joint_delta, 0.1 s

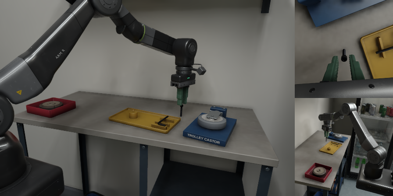R joints 27 56 50 0 74 -94, 623 -358 67, 0 0 -100, -92 40 0, 22. Torso joints 432. Base. Camera -221 -540 324, 89 36 -27, 38 -92 2

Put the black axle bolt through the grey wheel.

R500506502500493493500 B500500500
